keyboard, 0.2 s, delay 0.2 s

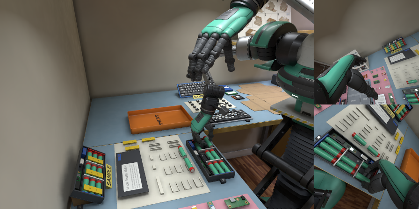R 199 495 709, 41 90 13, -89 43 -16, 13, tips 15 32 124, 23 60 126, 6 61 125, -10 43 56, -22 41 52. L 126 122 458, 0 100 0, 90 0 44, 96, tips 15 12 123, 21 -106 124, 4 -106 125, -13 -107 122, -28 -104 102. Base. Camera 531, -1 41 91, 100 3 0

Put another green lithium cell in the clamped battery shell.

R> d1 f1 w1 k1 x13
